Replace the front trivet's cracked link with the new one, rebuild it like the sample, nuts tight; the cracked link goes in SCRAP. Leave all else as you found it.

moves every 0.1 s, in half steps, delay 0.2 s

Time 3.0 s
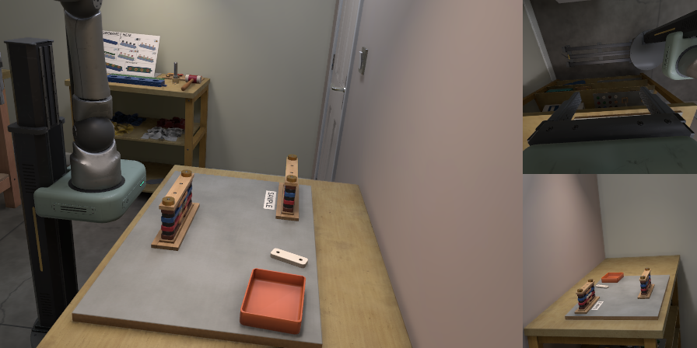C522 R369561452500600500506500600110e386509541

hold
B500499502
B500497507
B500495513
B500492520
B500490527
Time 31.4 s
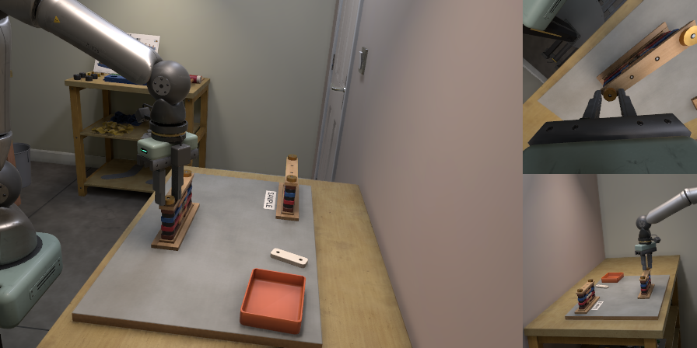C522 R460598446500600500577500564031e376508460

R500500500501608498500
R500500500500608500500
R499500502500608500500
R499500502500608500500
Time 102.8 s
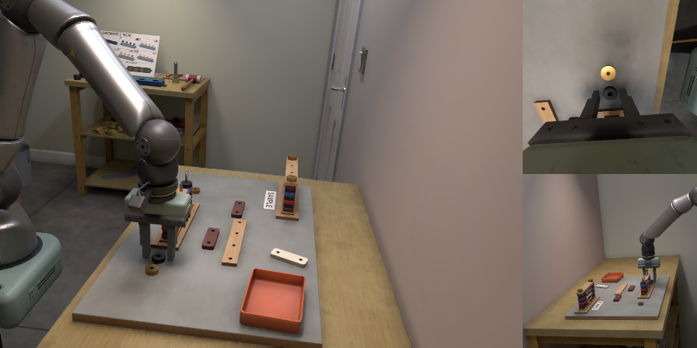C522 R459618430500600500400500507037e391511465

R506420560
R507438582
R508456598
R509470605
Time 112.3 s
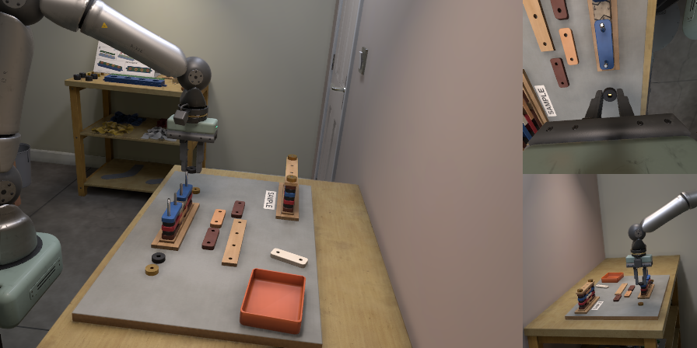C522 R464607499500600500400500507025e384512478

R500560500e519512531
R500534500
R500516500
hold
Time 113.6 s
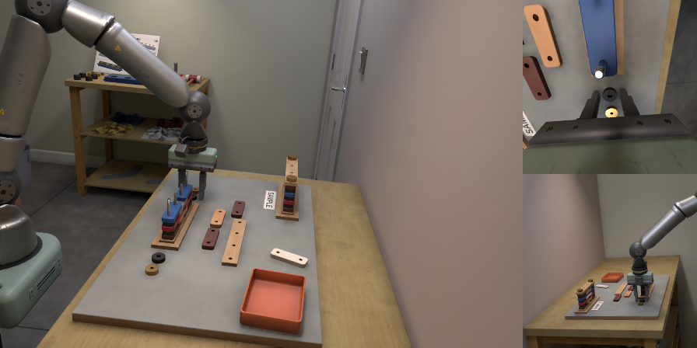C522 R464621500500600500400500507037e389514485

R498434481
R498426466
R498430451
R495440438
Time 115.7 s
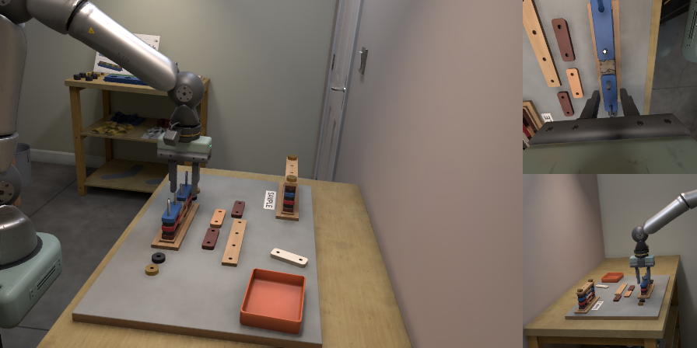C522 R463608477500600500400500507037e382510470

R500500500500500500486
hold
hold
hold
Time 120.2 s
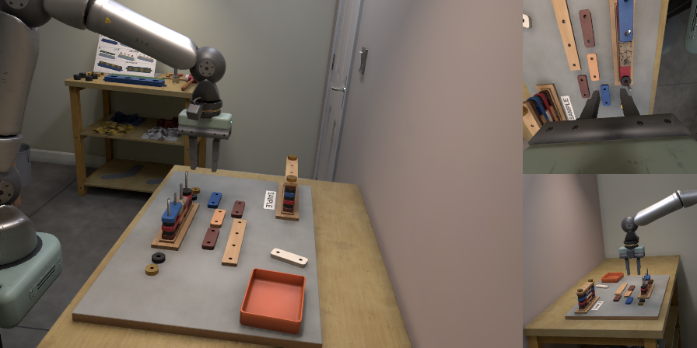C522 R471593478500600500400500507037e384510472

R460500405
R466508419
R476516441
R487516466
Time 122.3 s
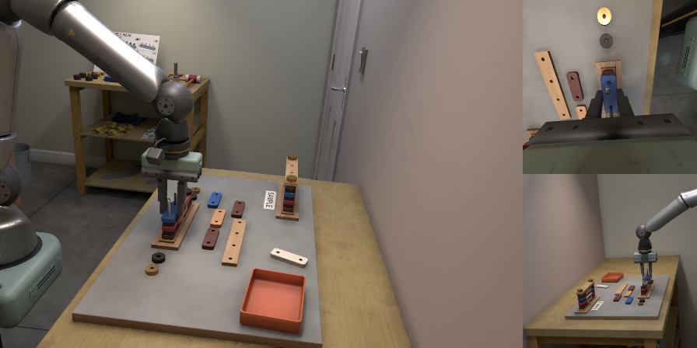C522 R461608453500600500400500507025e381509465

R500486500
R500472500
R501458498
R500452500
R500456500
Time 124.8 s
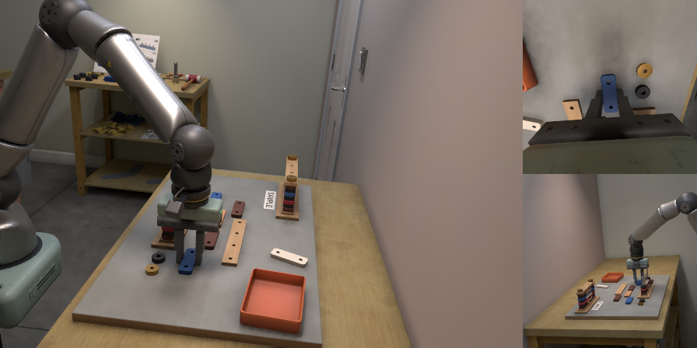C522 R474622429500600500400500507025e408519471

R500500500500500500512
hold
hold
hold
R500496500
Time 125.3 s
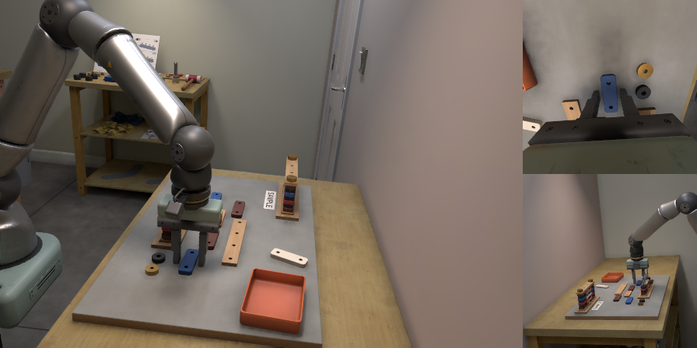C522 R474622429500600500400500507037e408519471

R500482500
R500460500
R499434502
R498418504
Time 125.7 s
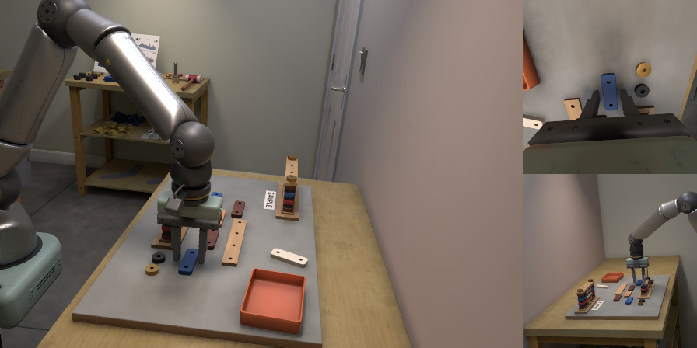C522 R474617429500600500400500507037e405517471

R498414510
R493420525
R483442552
R474468576
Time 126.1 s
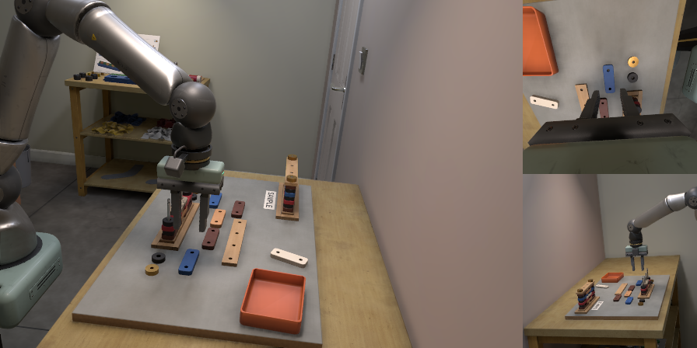C522 R473599432500600500400500507037e395513468

R471486588
R470494590
R471502588
R473510584
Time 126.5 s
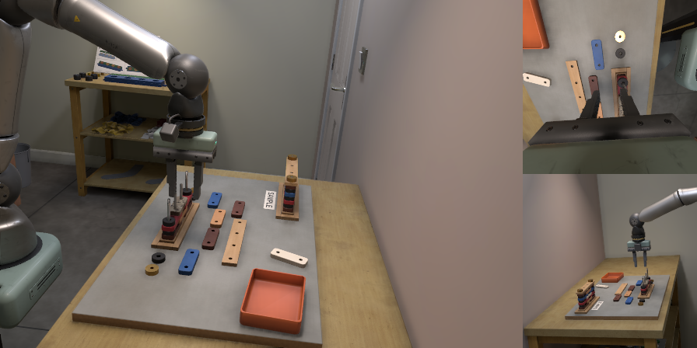C522 R467594450500600500400500507037e381509465

R479516565
R486520540
R494514519
hold
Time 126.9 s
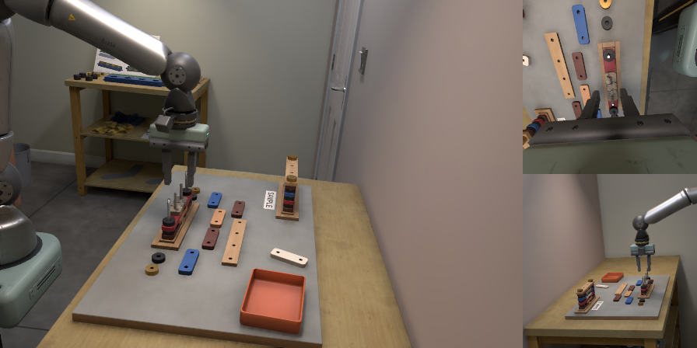C522 R462597464500600500400500507037e377508463

hold
hold
R501516498
R501532498
R500544500
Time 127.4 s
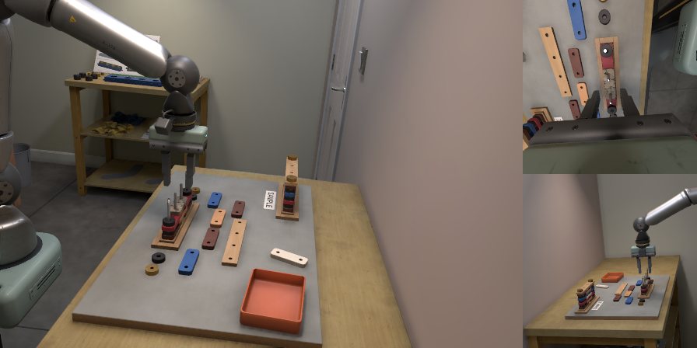C522 R462598465500600500400500507037e377508463

R500550500
R500542500
R500526500
R500512500
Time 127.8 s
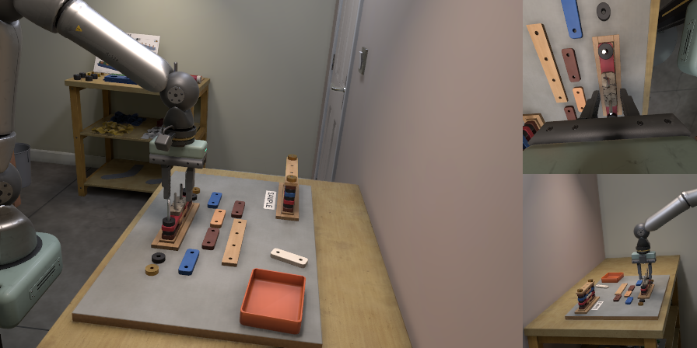C522 R462608465500600500400500507037e381509468

hold
hold
R500498500500502500485
hold
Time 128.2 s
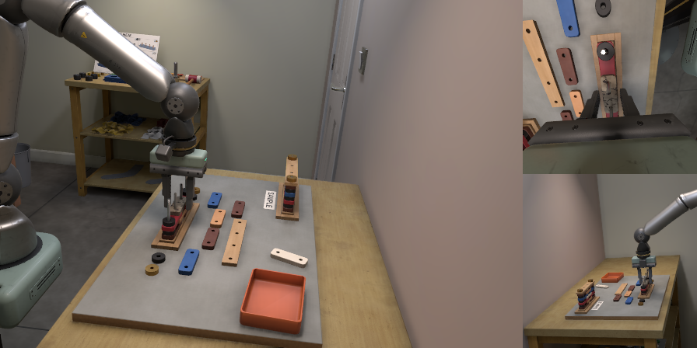C522 R462611465500600500400500507037e382510468

R500500500
hold
R500498500
R500486500
R500472500
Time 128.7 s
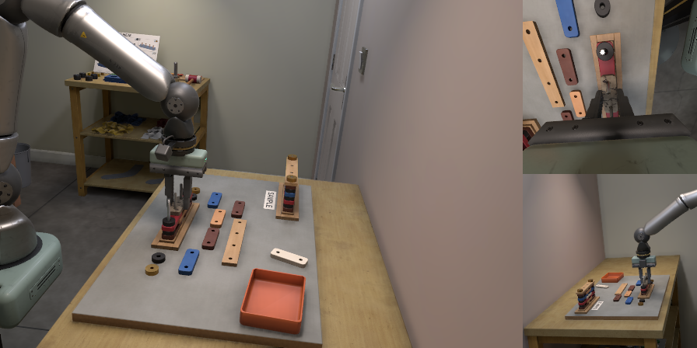C522 R462610465500600500400500508025e382509468

R500460500
R500452500
R500456500
R500466500
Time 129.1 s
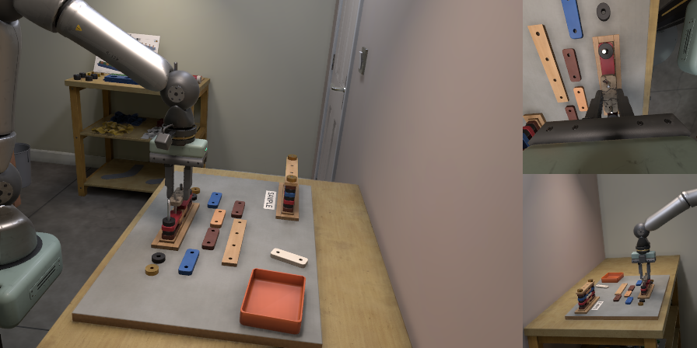C522 R462602465500600500400500508025e378509464

R500482500
hold
hold
hold
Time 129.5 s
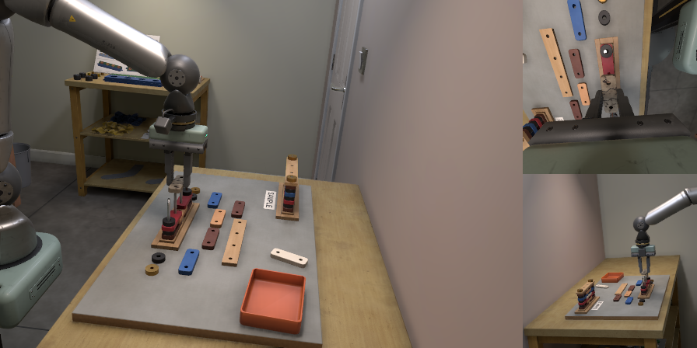C522 R462597465500600500400500508025e377508463

R511494485500494500500
R528490467500490500500
R547496445500486500500
R563504425500480500500
R569508415500478500500
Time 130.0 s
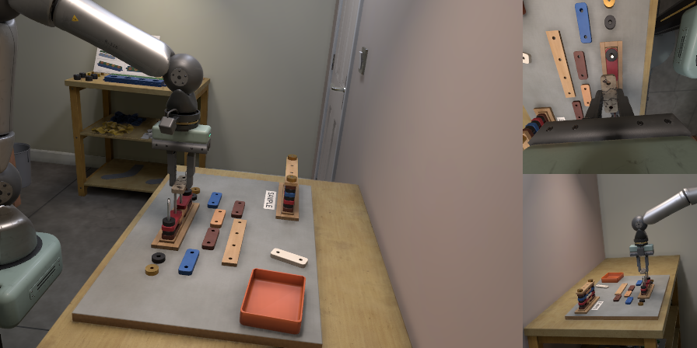C522 R466596460500600500400500503025e383509467

R569510415500476500500
R568512417500476500500
R567514416501478498500
R567516416501478498500e588544485
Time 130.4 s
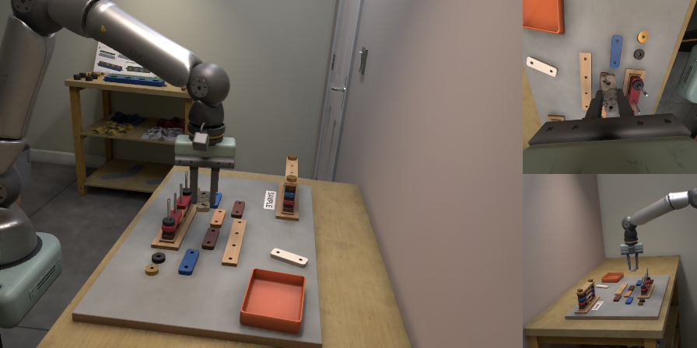C522 R481598442499600500401499485025e403516472

R568516417498478499500
R569520419498476499500
R567522416501476498500
R566528418501478498500
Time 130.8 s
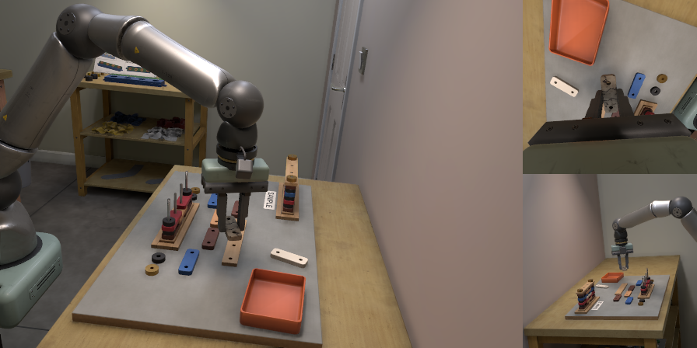C522 R497602423499600500405499468025e423527466

R563534425498480499500
R547538445498486499500
R529536465501492498500
R514520484501496498500
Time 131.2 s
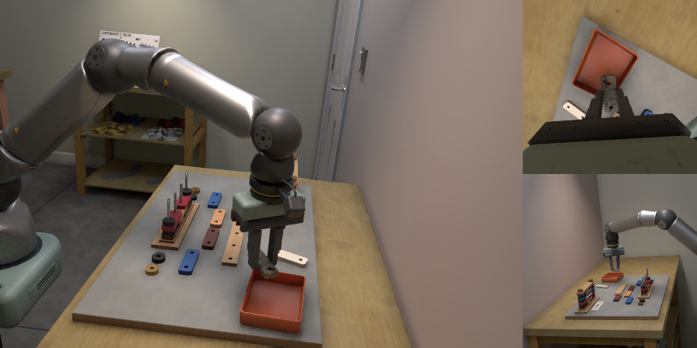C522 R511609406499600500412499453025e437541453

hold
hold
hold
R502520501498500499500
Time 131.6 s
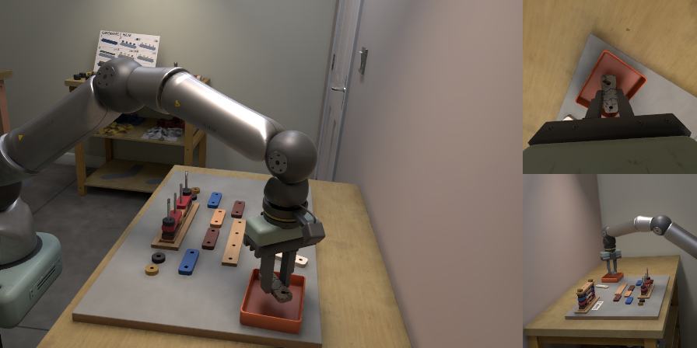C522 R514612403500600500413500451025e439543451

R504538502
R503540503
R499532502
R500518500
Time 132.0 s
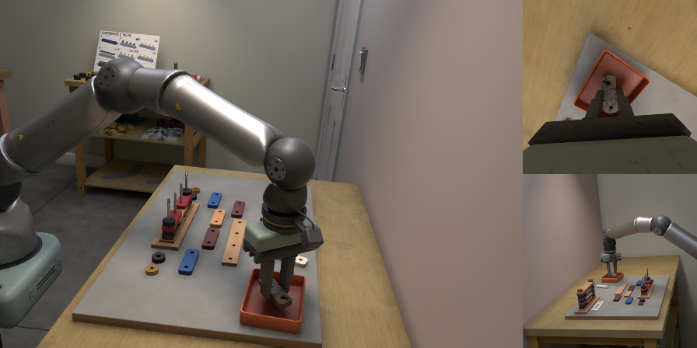C522 R514618403500600500413500451025e440544452

hold
R500502500
hold
R500502500500500500512
hold
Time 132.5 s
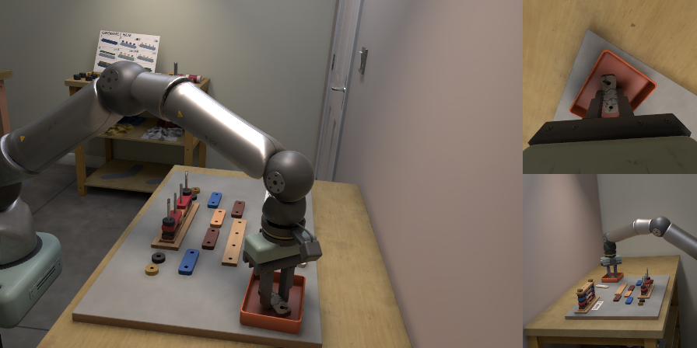C522 R514621403500600500413500451025e440545452

hold
hold
R500496500
R500476500
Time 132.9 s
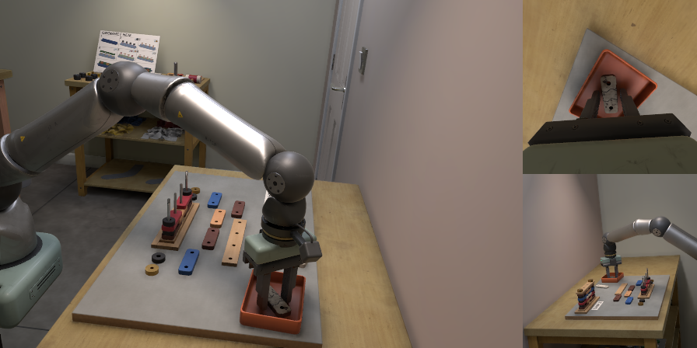C522 R514621403500600500413500451037e440545452

R500450500e493492501
R500420500e489488500
R502410510500496500500e488486497
R510442542500478500500e490486513
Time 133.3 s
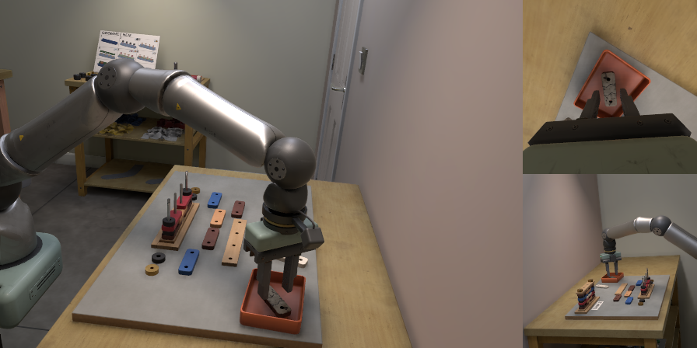C522 R514610403500600500413500451037e438543452

R521488580502460501500e494490532
R523514598500452500500
R522522596500452500500
R523530594500454500500
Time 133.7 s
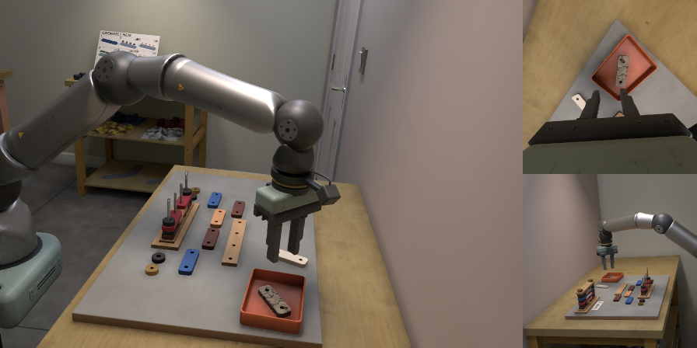C522 R518604418500600500428500430037e436540458

R522540587500456500500e502502521
R515542564500468500500e501500503
R509538537500482500500e502502495
R505522518500492500500e502502496
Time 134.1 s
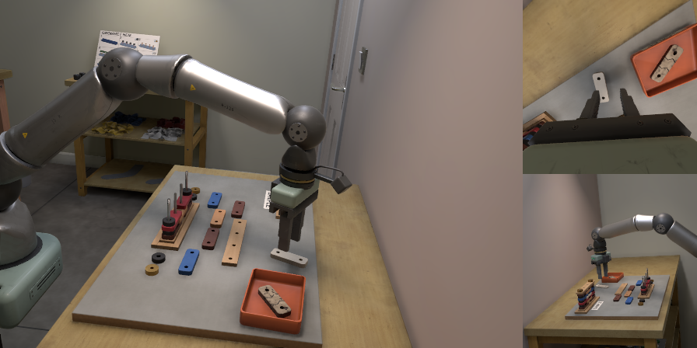C522 R522612436500600500454500411037e436540462

hold
hold
hold
R500514500e500500491
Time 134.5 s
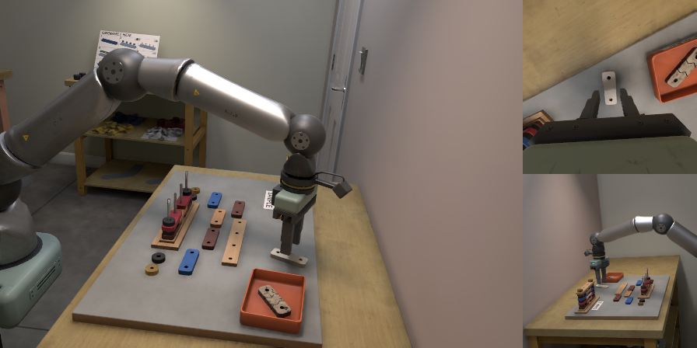C522 R523615438500600500457500410037e437541462

R501528498e501502483
R501530498e502502486
R500524500e502502490
R499516502
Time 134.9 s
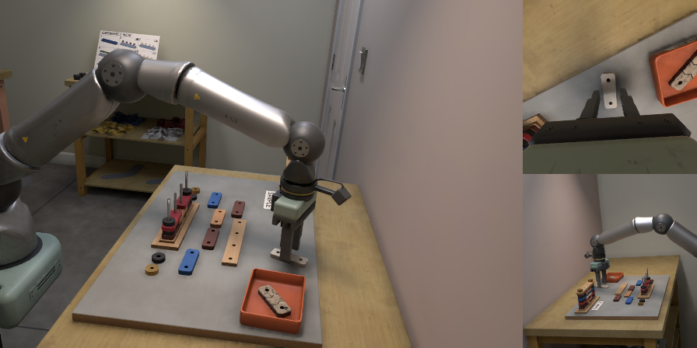C522 R523620438500600500457500410037e437541459

hold
hold
R501498498500500500486
hold
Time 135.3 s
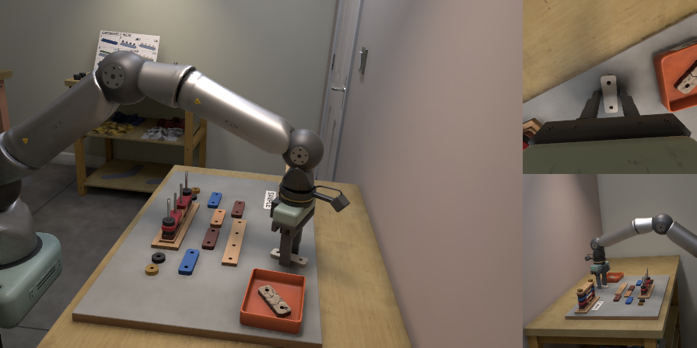C522 R523622438500600500457500410037e437541459

R498500499
hold
hold
hold
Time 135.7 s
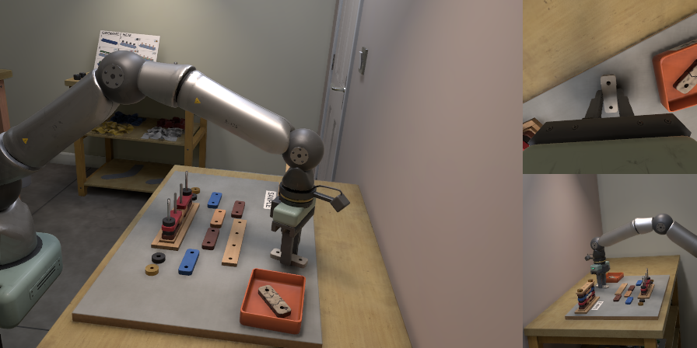C522 R522622438500600500457500410025e437541459

R499480502500508500500
R494456504500518500500
R473436512500528500500
R453430522500538500500
R434436529500544500500
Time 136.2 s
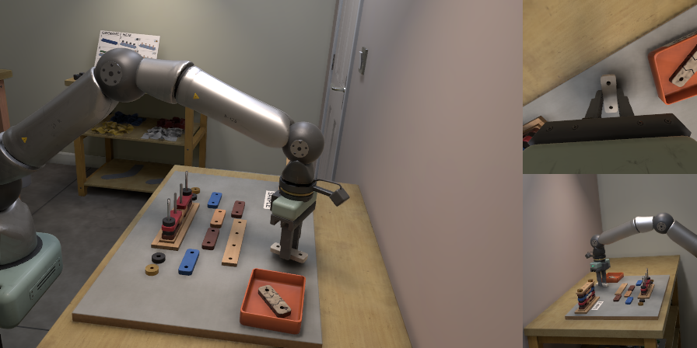C522 R521615439500600500448500414025e433537460

R423450535502546501500
R416462539500546500500
R415470538500544500500
R412476539499544502500
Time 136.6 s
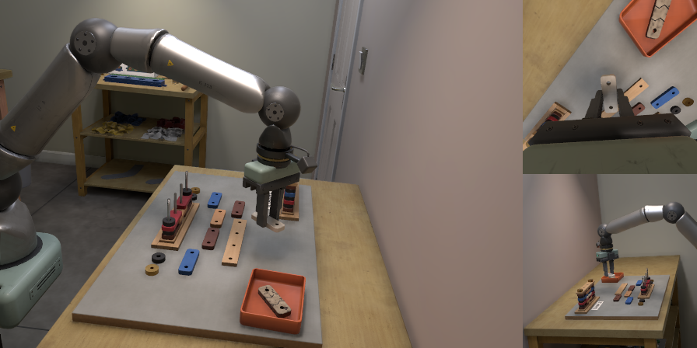C522 R506602446500600500423500437025e417523466

R410482538499544502500
R411488541502544501500
R409490540502544501500
R409494540499544502500
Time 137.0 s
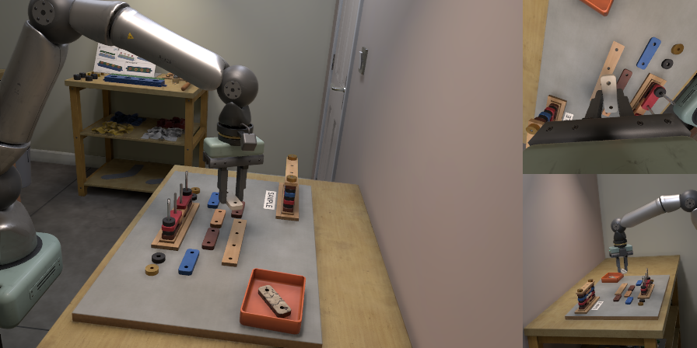C522 R486598454501600500406500466025e397513467

R414498540499544502500
R431504532499536502500
R453508522500524500500
R477506512502512501500
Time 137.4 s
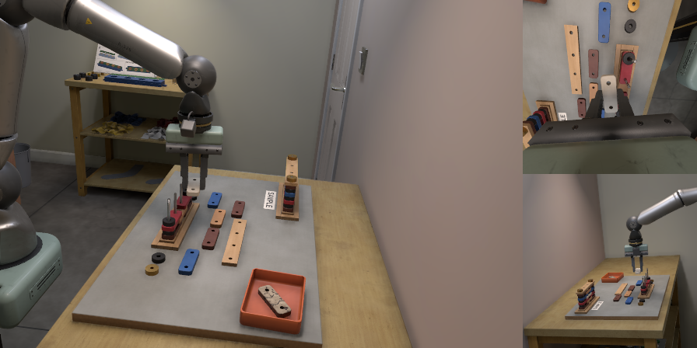C522 R466597463501600500400501499025e379509462

hold
hold
R500500500
hold
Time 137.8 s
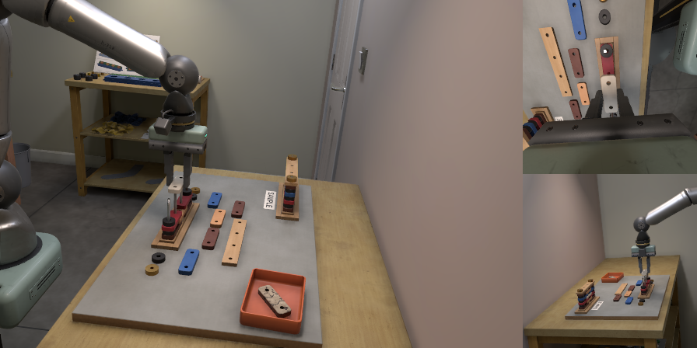C522 R462598465500600500400500507025e377508461

R500502500
R500504500
R500508500
R500510500
hold
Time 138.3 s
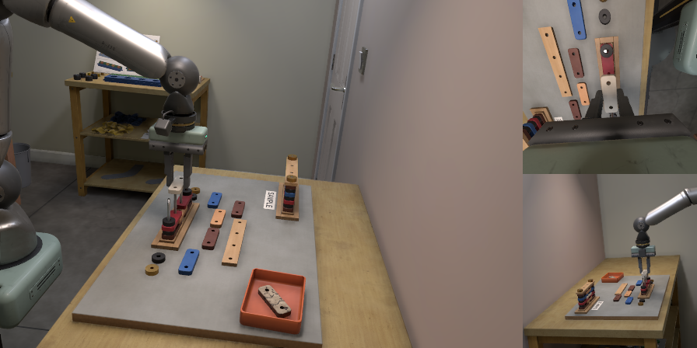C522 R462598465500600500400500507025e377508461

R500502500
hold
hold
R500524500
R500548500
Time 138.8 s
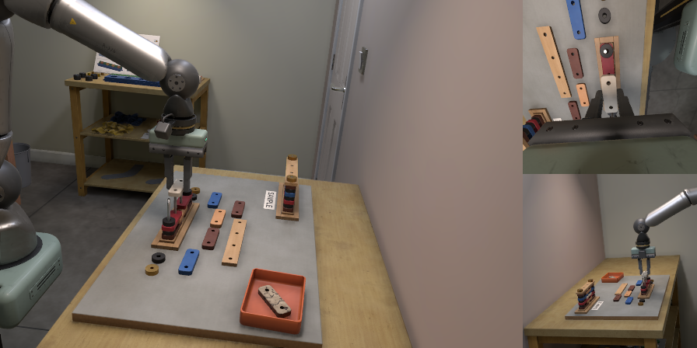C522 R462600465500600500400500507025e377508462

R500554500
R500542500
R500524500
hold
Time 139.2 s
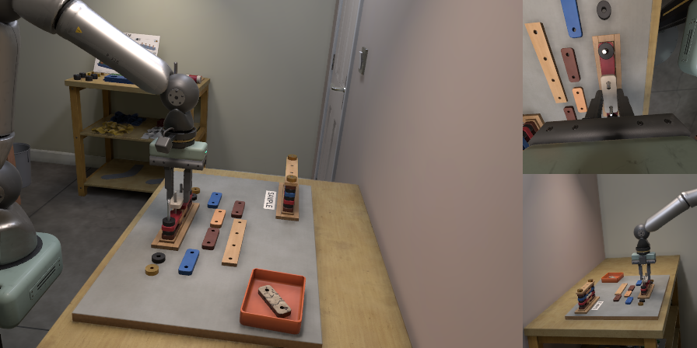C522 R462609465500600500400500507025e382509464

hold
R500502500500502500512
hold
hold
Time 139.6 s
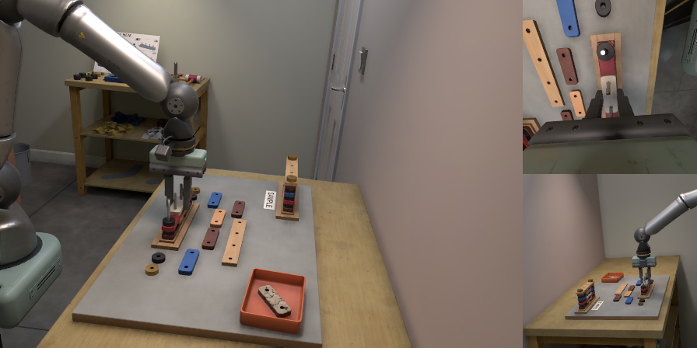C522 R462611465500600500400500507028e382509464

hold
R500488500
R500468500
R503444488
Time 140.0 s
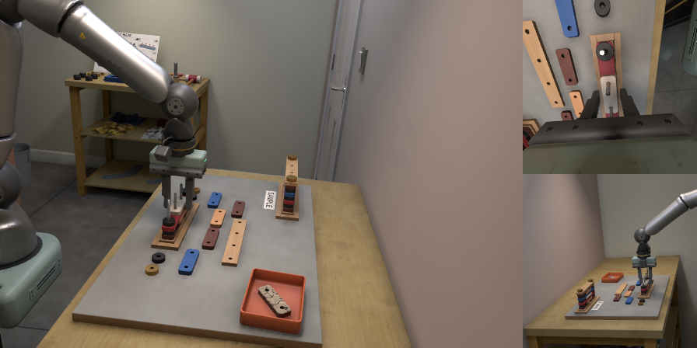C522 R462611465500600500400500508037e382509464

R509424471
R516426450
R524442427
R530468415
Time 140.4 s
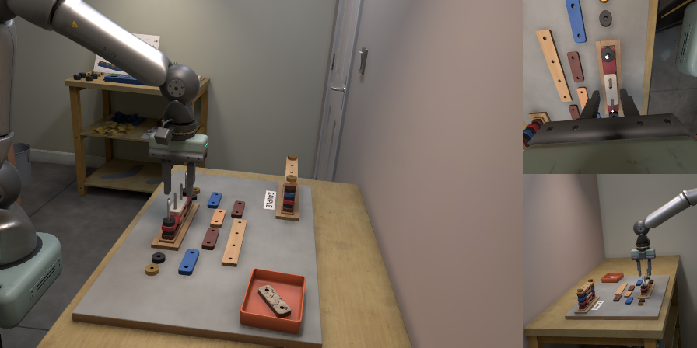C522 R463597461500600500400500508037e378508461

R531494407
R529520408
R527544416
R522566437
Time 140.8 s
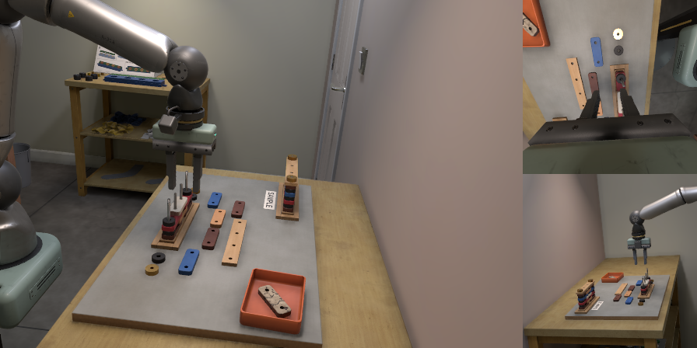C522 R470592441500600501400500508037e386510462

R514584460
R505584480
R501566494
R500540500
